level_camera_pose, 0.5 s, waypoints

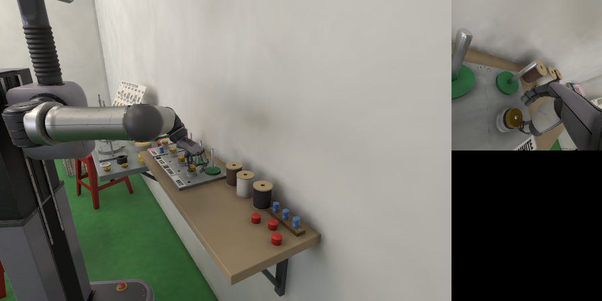R -106 417 864, 0 100 0, 92 0 -39, 31, tips 0 19 103, 20 63 106, 6 62 105, -8 34 55. Base. Camera 462, 0 38 93, 100 1 0
R473604466500600500592500461031t500500500i500500500m500500500r500500500 B500500500

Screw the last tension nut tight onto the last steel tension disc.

R474604469500600500592500461040t521491502 B500500501
